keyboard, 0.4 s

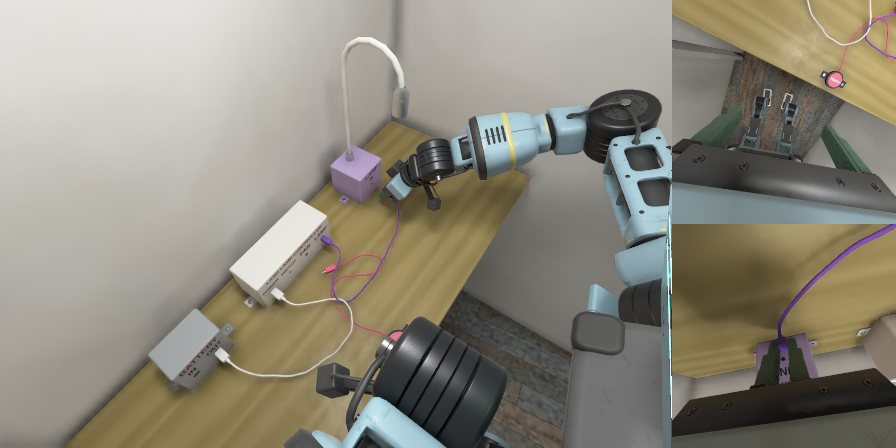R 71 707 603, -44 83 34, -62 -1 -79, 13. L 49 480 53, 0 100 0, 44 0 90, 110. Base. Camera 1582, -7 81 58, 100 8 0

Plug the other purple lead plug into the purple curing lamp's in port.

R> w3 x13
